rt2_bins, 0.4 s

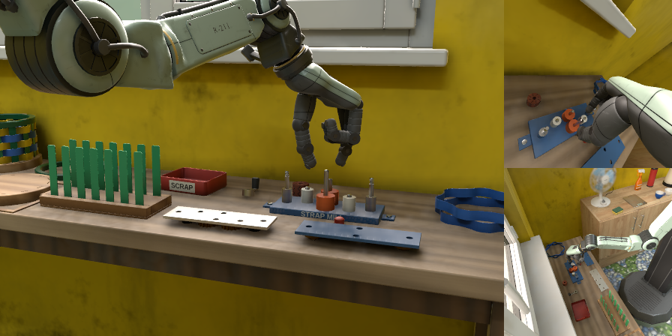R 581 -382 104, 0 0 -100, 39 -92 0, 21, tips 20 28 148, 20 84 150, 8 53 86, -13 48 79. Camera -351 -340 304, 97 9 -23, 9 -100 0

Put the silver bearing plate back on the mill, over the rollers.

0 128 128 128 128 128 128 36 128 97 128 136 159 128 126 175 178 128 128 129
